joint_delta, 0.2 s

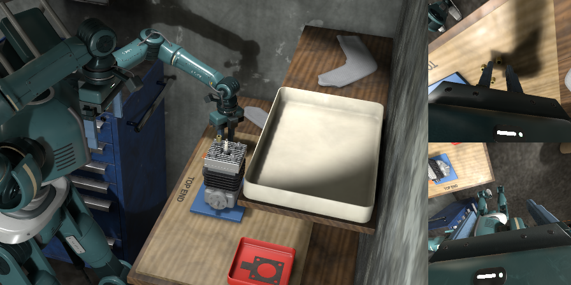R joints 164 32 -117 89 -31 110 -128, 311 -166 527, 0 0 -100, 0 -100 0, 110. L joints 94 79 -110 93 -90 74 -26, 415 477 66, 1 -1 -100, 64 77 0, 28. Torso joints 421. Base. Camera 799 -1071 1240, -21 77 -60, 96 29 3

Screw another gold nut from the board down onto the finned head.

L500500500500500501501500 B500500500
